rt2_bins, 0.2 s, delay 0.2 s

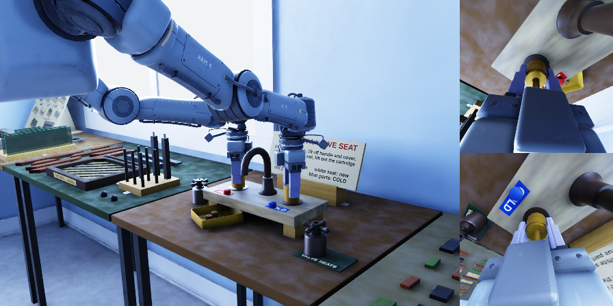R 642 -115 104, 0 0 -100, 57 82 0, 41. L 641 94 105, 0 0 -100, -82 -58 0, 41. Base. Camera -298 -852 496, 67 70 -23, 72 -70 -4

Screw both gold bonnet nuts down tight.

0 128 128 128 129 128 43 173 128 128 128 128 128 44 173 128 128 128
